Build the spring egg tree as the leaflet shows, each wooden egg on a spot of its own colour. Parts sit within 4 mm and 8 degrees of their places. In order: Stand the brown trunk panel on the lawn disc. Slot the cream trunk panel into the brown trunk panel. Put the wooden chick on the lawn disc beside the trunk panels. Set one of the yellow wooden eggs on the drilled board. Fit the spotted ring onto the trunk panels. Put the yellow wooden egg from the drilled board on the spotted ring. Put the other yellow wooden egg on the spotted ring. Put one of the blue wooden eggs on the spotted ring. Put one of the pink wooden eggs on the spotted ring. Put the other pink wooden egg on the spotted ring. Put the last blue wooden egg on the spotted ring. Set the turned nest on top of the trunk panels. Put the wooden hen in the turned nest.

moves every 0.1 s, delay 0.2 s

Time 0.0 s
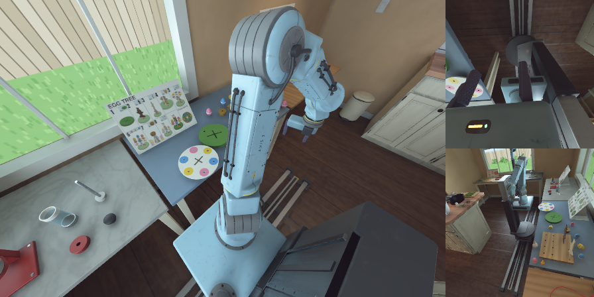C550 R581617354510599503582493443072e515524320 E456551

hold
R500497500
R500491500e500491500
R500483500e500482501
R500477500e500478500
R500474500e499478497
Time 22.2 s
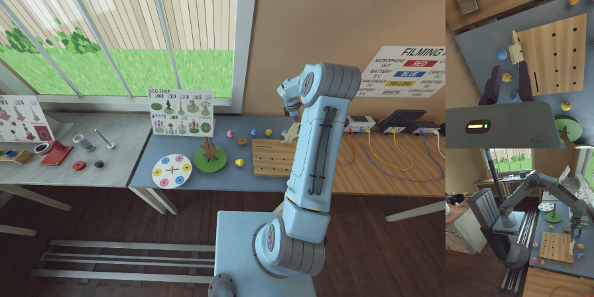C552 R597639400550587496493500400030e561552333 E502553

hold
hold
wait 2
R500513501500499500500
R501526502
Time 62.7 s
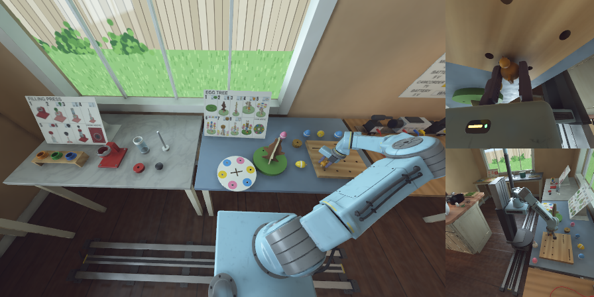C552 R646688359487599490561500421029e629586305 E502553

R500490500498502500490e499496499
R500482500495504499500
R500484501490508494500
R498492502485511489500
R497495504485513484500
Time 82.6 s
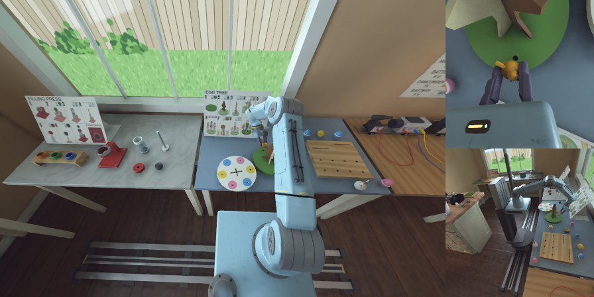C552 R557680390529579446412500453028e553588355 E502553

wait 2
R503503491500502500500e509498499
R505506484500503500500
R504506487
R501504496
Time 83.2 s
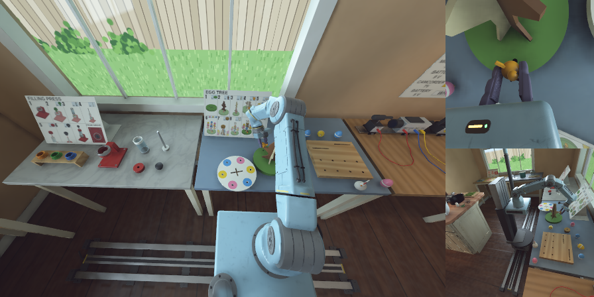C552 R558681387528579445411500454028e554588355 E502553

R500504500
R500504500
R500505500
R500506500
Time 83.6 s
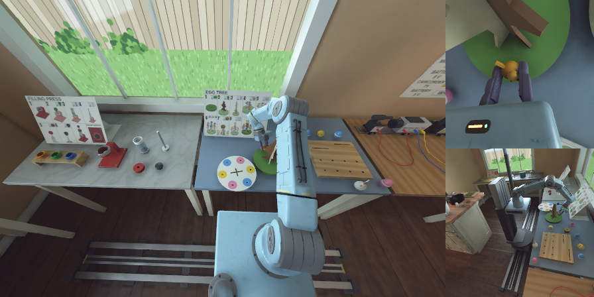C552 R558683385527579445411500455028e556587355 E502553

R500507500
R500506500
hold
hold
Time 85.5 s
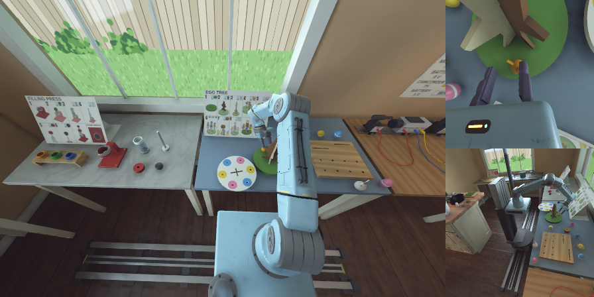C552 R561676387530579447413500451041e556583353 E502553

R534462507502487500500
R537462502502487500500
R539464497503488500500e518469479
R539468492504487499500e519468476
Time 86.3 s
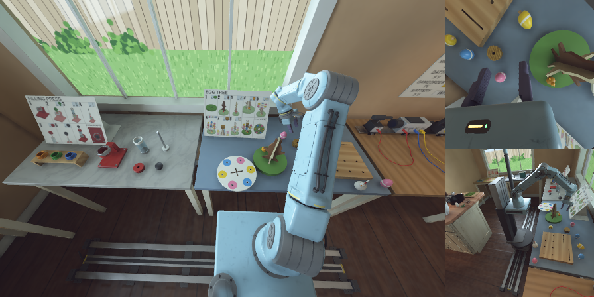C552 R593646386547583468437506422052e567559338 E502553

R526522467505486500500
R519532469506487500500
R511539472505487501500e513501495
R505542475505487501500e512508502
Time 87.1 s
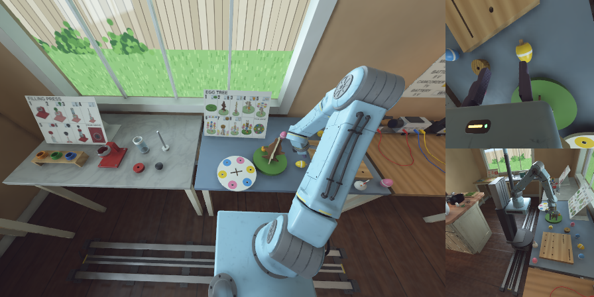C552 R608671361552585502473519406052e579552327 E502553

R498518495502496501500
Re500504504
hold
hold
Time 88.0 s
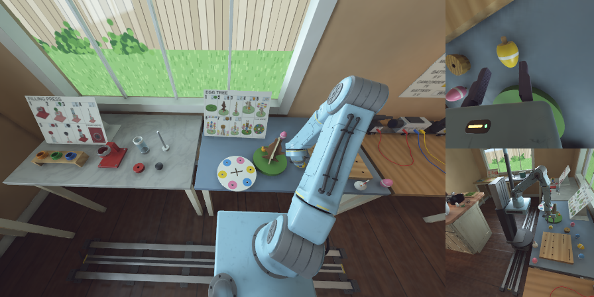C552 R607683357550586509482520404052e582560332 E502553

R513520502
R510515502500501499500
R507512502
R507511503500500500500
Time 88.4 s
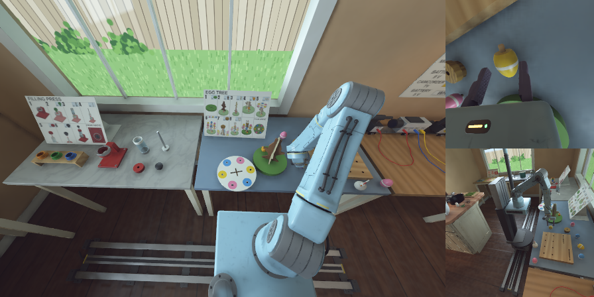C552 R611689357550586509482520404052e586565334 E502553

R505506502
hold
hold
R500500500500500500482
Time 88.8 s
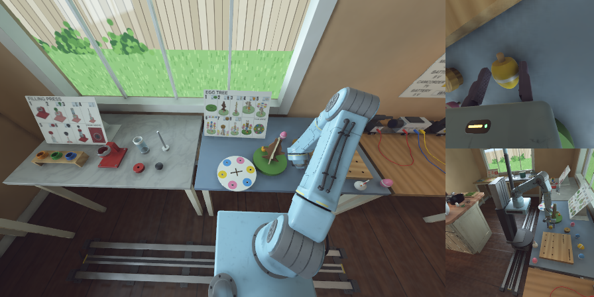C552 R614693358550586508481520404052e588570336 E502553

hold
hold
hold
hold
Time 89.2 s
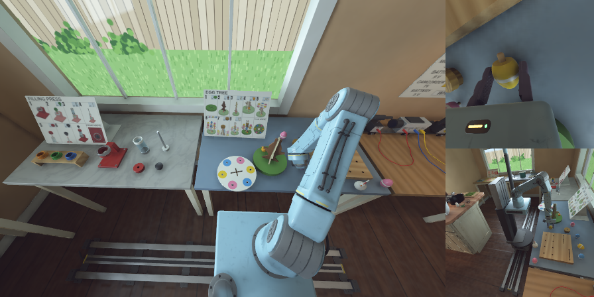C552 R614693358550586508481520404041e588570336 E502553

hold
R503488501499498500490
R508478502498495501500
R518477504496489503500
R529483508494484504500
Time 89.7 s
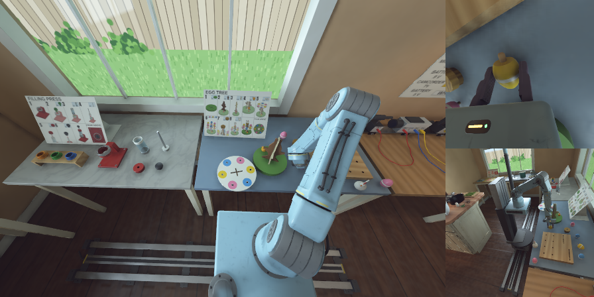C552 R614691358550586509483520403040e588568335 E502553

R534487510495482504500
R533490509496482503500
R526493507497486502500
R517495505498491502500
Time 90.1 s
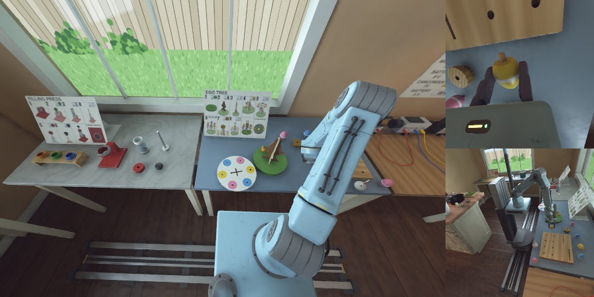C552 R625683362543589512504512401040e589562330 E502553

R513497504499493502500
R512499503499494502500
R512499503499494501500e478509519
R516496506500491502500e475512522
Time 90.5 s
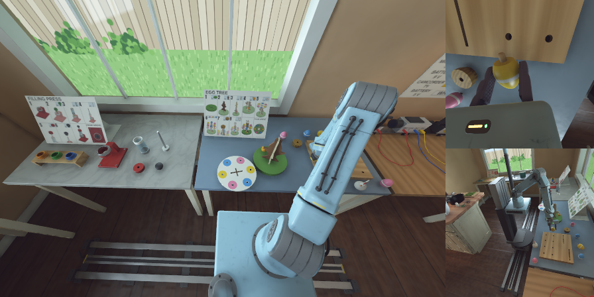C552 R635681364538591516520509402040e589562330 E502553

R525494509500485503500
R532495509500482505500
R533496509500482507500
R530497509501482508500
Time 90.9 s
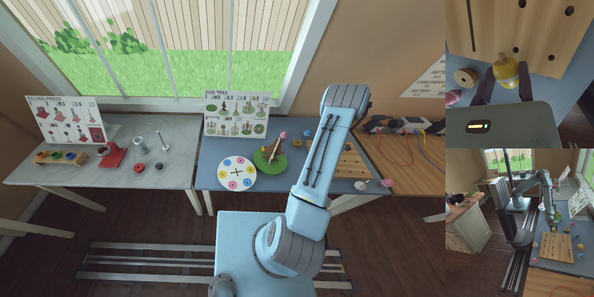C552 R642679366532592521535509407040e582566337 E502553

R528498509501482509500
R528499508500483509500
R528500508499483510500
R528502507498483509500
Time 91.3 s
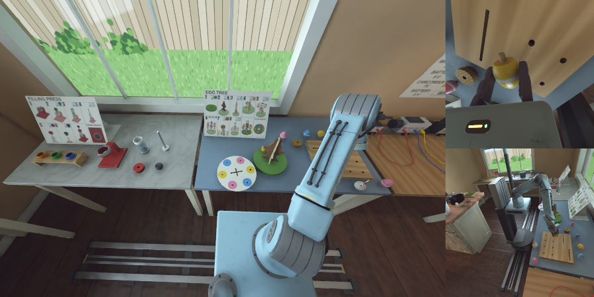C552 R656678371514595528558515420040e594573335 E502553

R528504506496483507500
R524506506496485505500
R519512504497488503500
R513515502498492501500
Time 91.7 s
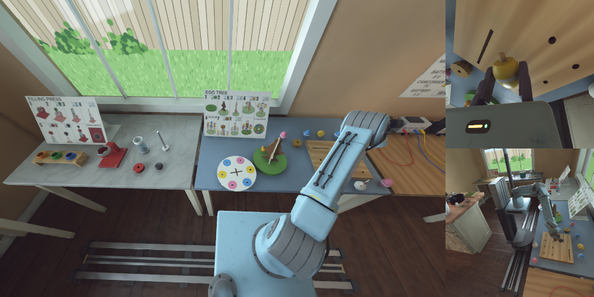C552 R668679374495597526575521437040e608587331 E502553

R506510502
R501503501
hold
hold
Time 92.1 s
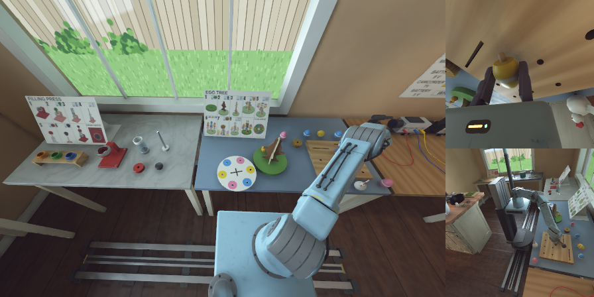C552 R674684374489597521582521446040e615599329 E502553

hold
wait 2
R500503500
R500506500
R501508501
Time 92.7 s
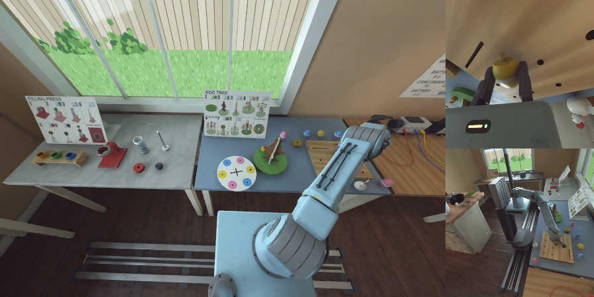C552 R674684375489597521582521446040e615599330 E502553

R500507500
hold
R500501500
hold
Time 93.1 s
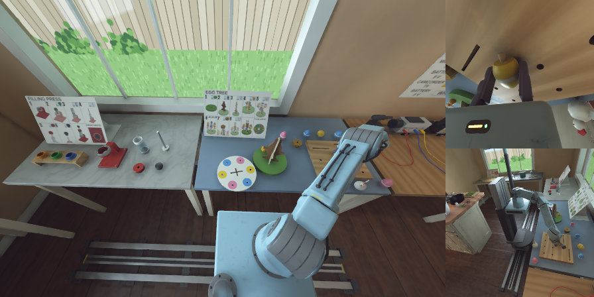C552 R674687375489597521582521446040e615601330 E502553

hold
R500500500499500500512
hold
hold
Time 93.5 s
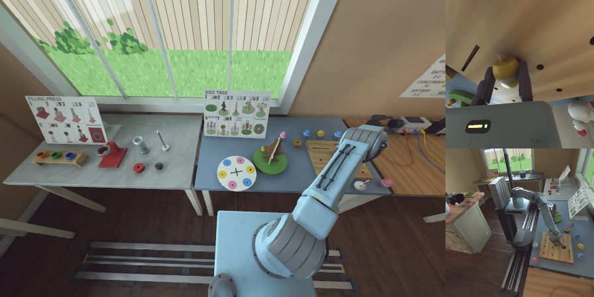C552 R675687375489597521581521446040e615601330 E502553

hold
hold
hold
R501500499
R502498498
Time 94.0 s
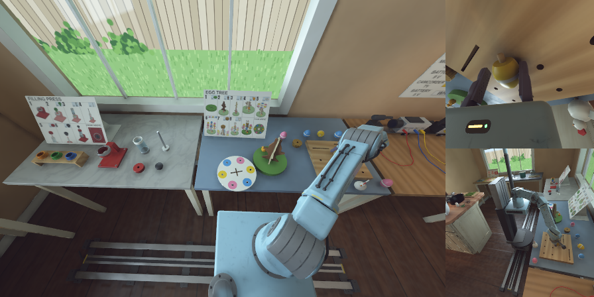C552 R674687375489597520582520446052e615602330 E502553

R503488496
R504477495
R503470495
R502467496
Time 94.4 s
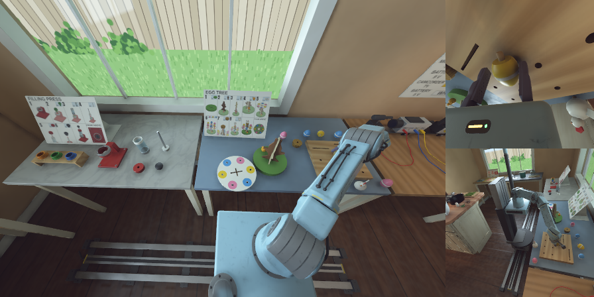C552 R675685374489597520582520446052e615600329 E502553

R501460498
R500453500
R500450500
R500451500
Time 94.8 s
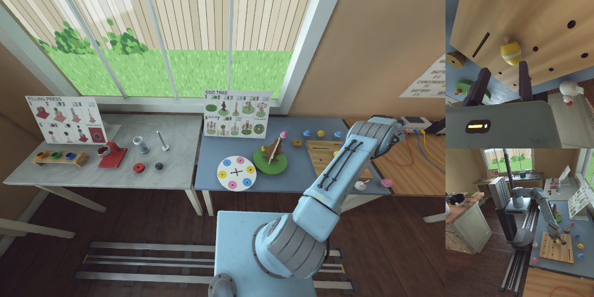C552 R676670372489597520582520446052e614590327 E502553

R501451501
R500453501
R500461500
R500472500
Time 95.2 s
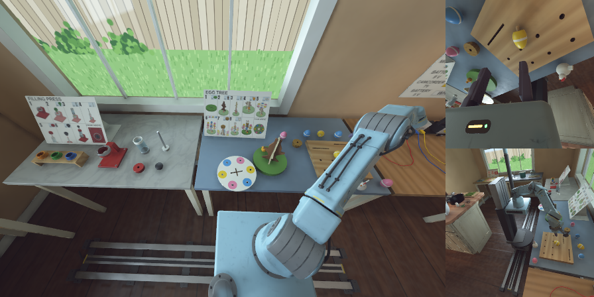C552 R676648372489597520582520446052e612580324 E502553

R500486500
R500496500
hold
hold
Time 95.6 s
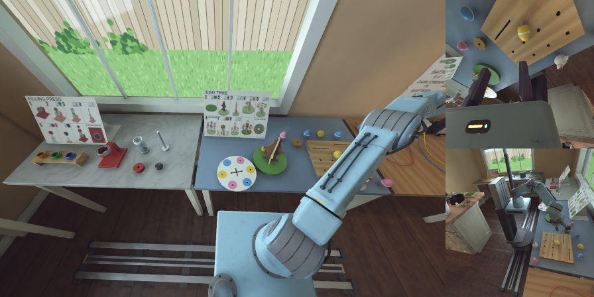C552 R676635372489597520582520446052e611575322 E502553

hold
B500504500
B499511500
B499520500
B500528500
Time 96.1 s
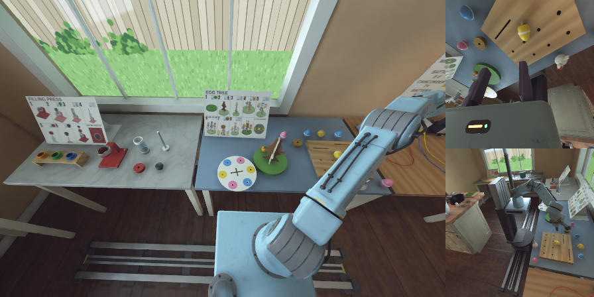C552 R676635372489597520582520446052e611576322 E502553

R499500501 B500536500
B500543500
B500549500
B500554500
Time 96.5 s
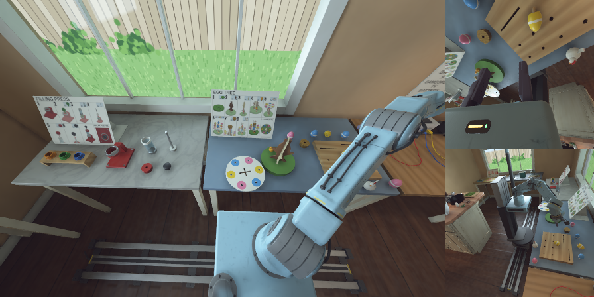C552 R676635372489597520582520446052e613576322 E502553

B499559501
B499563501
B500565500
B500567500
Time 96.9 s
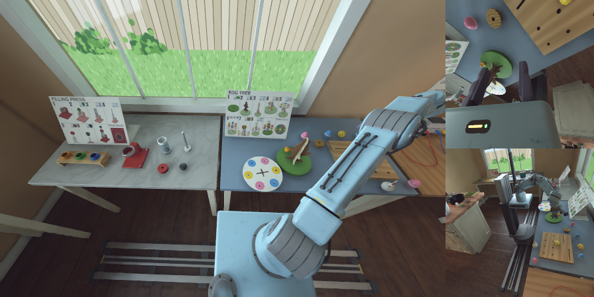C552 R676635372489597520582520446052e615576322 E502553

B500567500
B500566500
B499566500
B499563500
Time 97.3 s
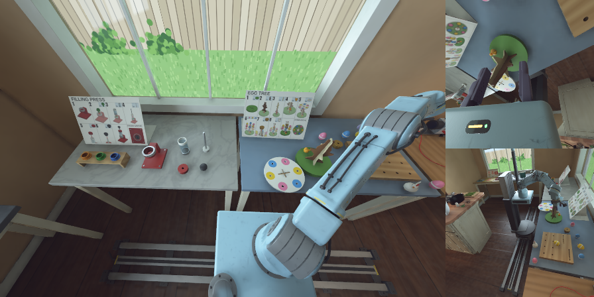C552 R676635372489597520582520446052e615576322 E502553

R500499500501500500500 B500558500
B500554501
B500549501
B500543500
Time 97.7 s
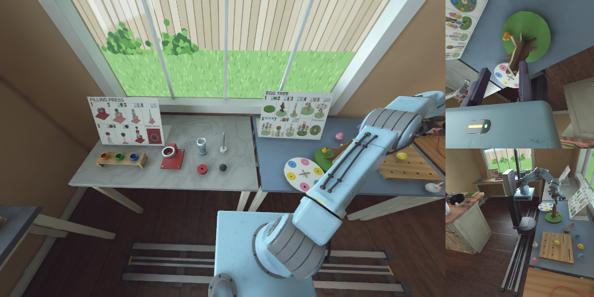C552 R676635372489597521582521446052e614575322 E502553

R501501500 B500538500
B500530500
B500522500
B500514500
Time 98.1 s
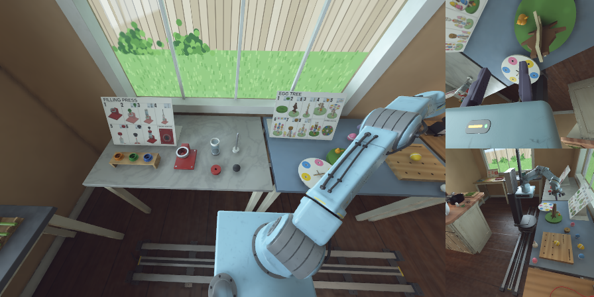C552 R676635372489597521582521446052e613575322 E502553

hold
hold
hold
hold
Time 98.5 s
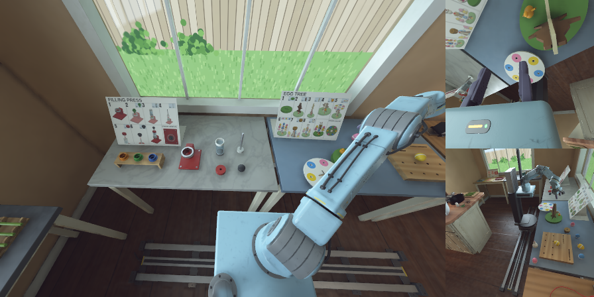C552 R676634372489597521582521446052e611575322 E502553

hold
hold
R494500492503504500500
R488500484507508500478
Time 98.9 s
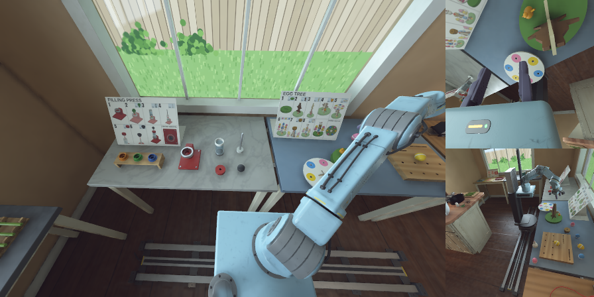C552 R676635372489597521582521446052e611575322 E502553

R484502478509511500500
R484508475509512501500
R483512474510513502500
R482512473510513502500
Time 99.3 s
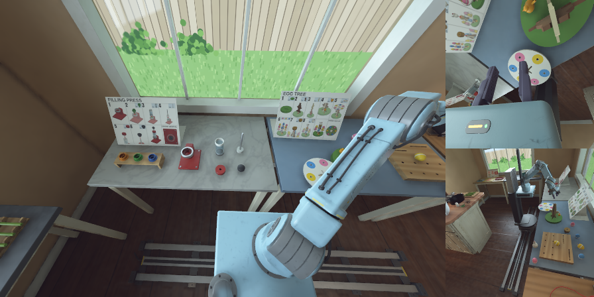C552 R671636365492594532574527438032e604564320 E502553

R481514472510514502500
R480516472511514503500
R481516473511513504500
R482516473511513504500
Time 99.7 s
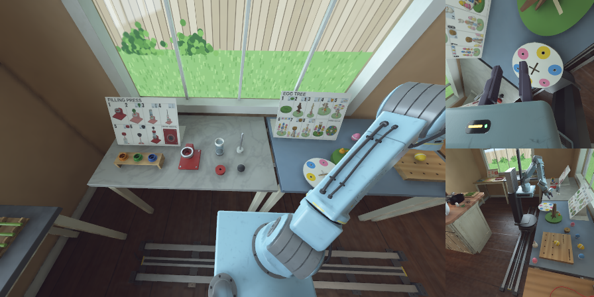C552 R663642353498588548559540430030e599552313 E502553

R481517474511512504500
R481518473511512505500
R482517474511511506500
R482518474512511507500
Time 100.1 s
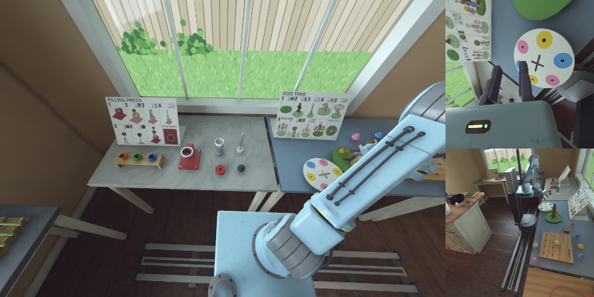C552 R654649342504578562542555428030e601547303 E502553

R482519474512511507500
R482519475512510507500
R481520474512510508500
R482520474512510508500
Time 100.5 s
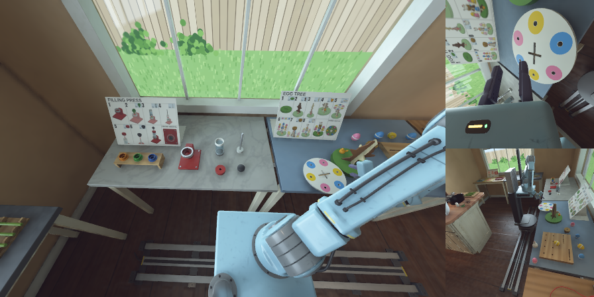C552 R646657330508567574524571434030e608548294 E502553

R482521475513509508500
R483522475513508509500
R485522478512507509500
R487522482510506508500
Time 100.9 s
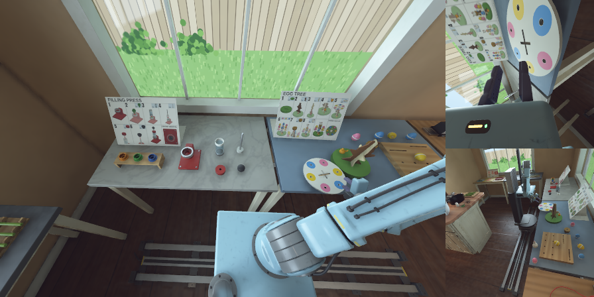C552 R639666318513553584506584446030e621557284 E502553

R491517488507505505500
R496508494
R499501499501500501500
hold
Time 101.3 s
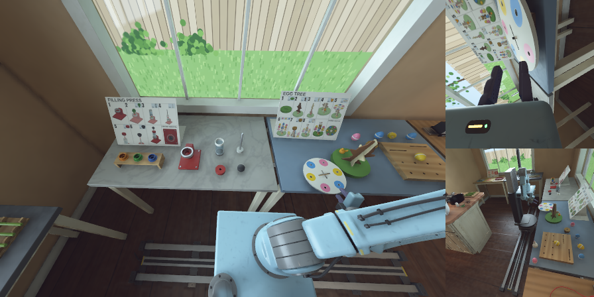C552 R634675312516543589493590458030e633571273 E502553

R500500500
hold
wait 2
R499512502505500499500
R498525504511500498500
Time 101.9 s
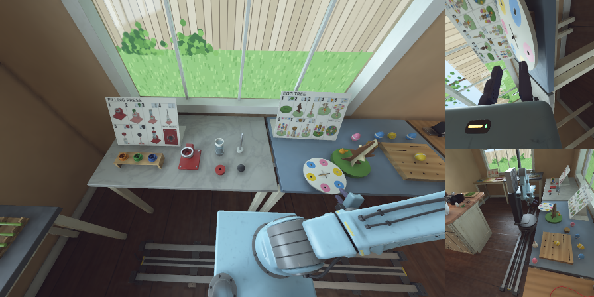C552 R634675311515542589493591458030e634572272 E502553

R498531506513500498500
R497528509513500497500
R499521513509500498500
R501512517505500499500
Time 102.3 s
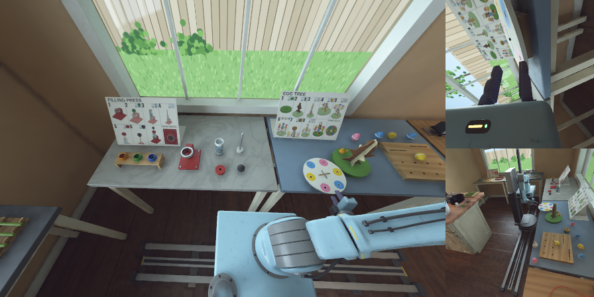C552 R633683313516530594495595470030e641588268 E502553

R502504521
R503501520
R502499515
R501497509
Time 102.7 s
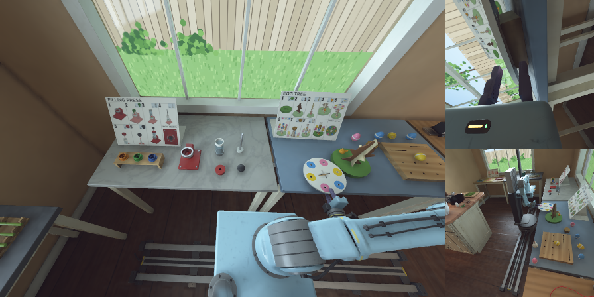C552 R633690321516521596497598480030e644600268 E502553

R501498503
hold
R500500500500500500470
hold
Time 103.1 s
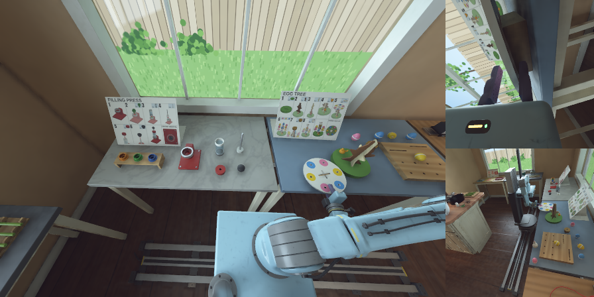C552 R634689325516521596497598479030e643599271 E502553

hold
hold
hold
hold
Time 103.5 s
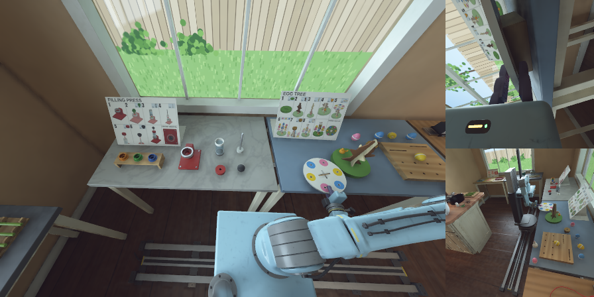C552 R634689325516520597497598480015e643599271 E502553

hold
hold
R500491500505500499500
R501479500511500498500
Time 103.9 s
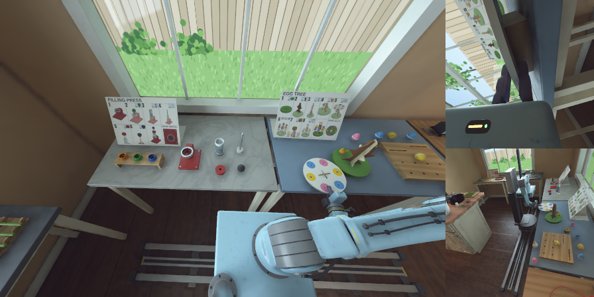C552 R634688325516519597497598481014e644600270 E502553

R502471500511501499500
R502466501508503500500
R504456503503505501500
R507450504498506502500
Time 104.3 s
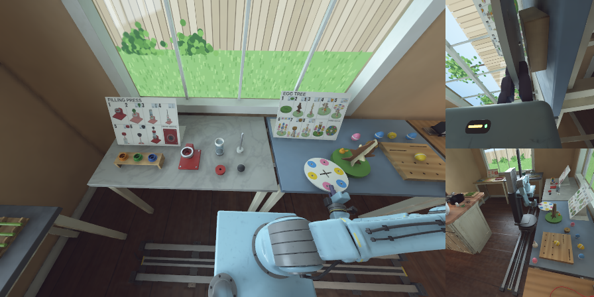C552 R634680325517506598499600494008e644599265 E502553

R508448506496507503500
R510449507495508503500
R513450509495509503500
R516450512496509503500
